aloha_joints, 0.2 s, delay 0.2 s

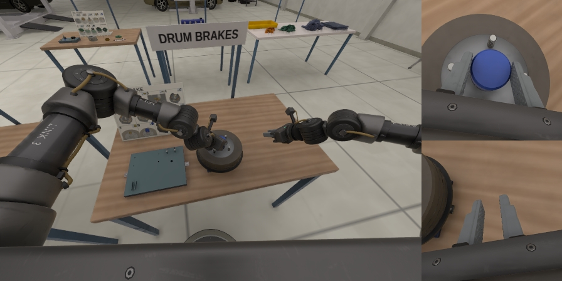R joints 85 61 -106 115 -28 -23 -82, 575 -288 137, 60 36 -71, 51 -86 0, 22. L joints 93 8 -115 108 -37 -41 -43, 542 -56 133, 55 -45 -71, -63 -77 0, 50. Torso joints 823. Base. Head -1 51. Camera 123 -1 645, 63 -1 -78, -2 -100 0
[1.618, 0.140, -2.004, 1.885, -0.646, -0.723, -0.753, 0.45, 1.484, 1.067, -1.846, 2.006, -0.486, -0.397, -1.423, 0.20, 0.823, 0.000, 0.000, 0.000, -0.020, 0.891]

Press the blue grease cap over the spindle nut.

[1.600, 0.133, -2.033, 1.858, -0.609, -0.720, -0.780, 0.36, 1.489, 1.062, -1.844, 1.994, -0.494, -0.385, -1.419, 0.20, 0.819, 0.000, 0.000, 0.000, -0.021, 0.892]
